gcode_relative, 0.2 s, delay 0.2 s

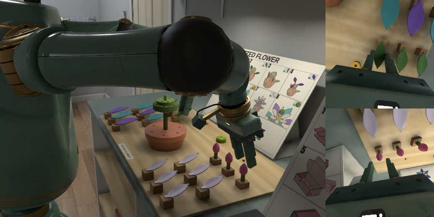R 513 -289 88, 30 0 -95, -1 100 0, 36. L 571 175 47, -26 1 -97, -2 100 1, 29. Base. Camera 97 -823 434, 34 88 -32, 93 -36 -1

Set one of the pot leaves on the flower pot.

T2 G91 G1 X-0.9 Y-0.9 Z12.2 A0.0 B0.0 C0.0 S22.6
